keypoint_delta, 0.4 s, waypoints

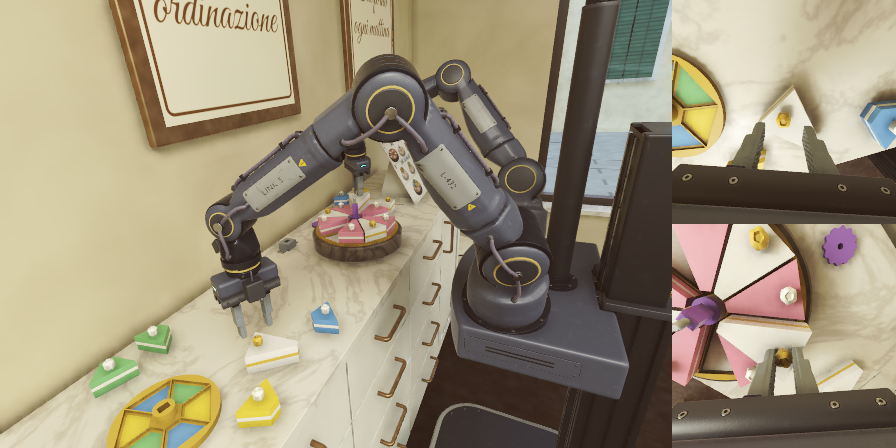R 46 372 1173, 1 100 9, -34 -8 94, 18. L -191 426 557, 0 100 0, 81 0 59, 42. Base. Camera 516, -3 38 92, 100 8 0

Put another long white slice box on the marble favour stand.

R500532498498499503501500495 L499524501 B500500500
